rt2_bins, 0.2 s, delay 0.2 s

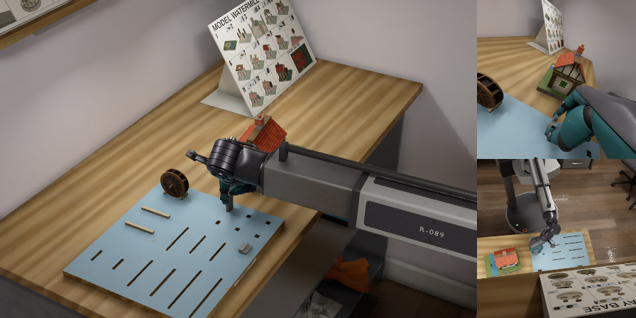R 711 -260 912, 23 -7 -97, -29 -96 0, 5, tips 15 31 123, 15 66 123, 6 36 86, -8 32 78, -18 32 70. Base. Camera 345 1084 1954, 20 -80 -56, -97 -24 -2

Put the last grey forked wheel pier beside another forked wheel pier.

0 128 128 131 128 128 128 255 128 130 127 128 126 127 128 127 126 128 127 127 129 127 127 128 128 128
